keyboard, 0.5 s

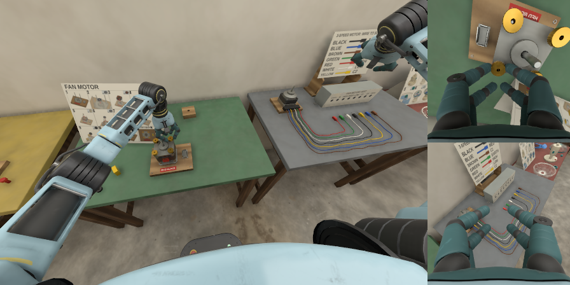R 518 205 491, 58 57 58, 71 0 -71, 28, tips 18 -22 131, 19 22 131, -19 22 131, -19 -23 131. L -207 505 426, 0 100 0, -90 0 -43, 19, tips 18 17 130, 19 -18 131, -19 -10 128, -19 10 128. Base. Camera 1444, 0 79 61, 100 0 0

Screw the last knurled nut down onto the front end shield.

R> x1 L> d19 f1 s2 e59 x16 thumb 0 0 1 index 0 0 1 middle 0 -2 2 ring 0 2 2
